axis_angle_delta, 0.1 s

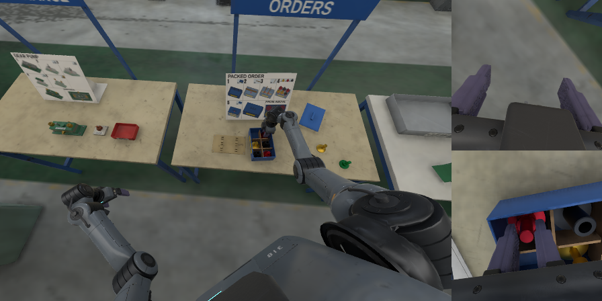R 473 -486 53, 0 0 -100, -88 47 0, 25. L 527 418 135, 0 0 -100, 0 -100 0, 94. Base. Camera 208 -28 925, 31 -18 -93, -51 -86 0

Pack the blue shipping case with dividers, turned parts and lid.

right position: -0.1 -0.2 2.3; gripper: 5.0
left position: 0.0 0.0 0.0
base: 0.0 0.0 0.0
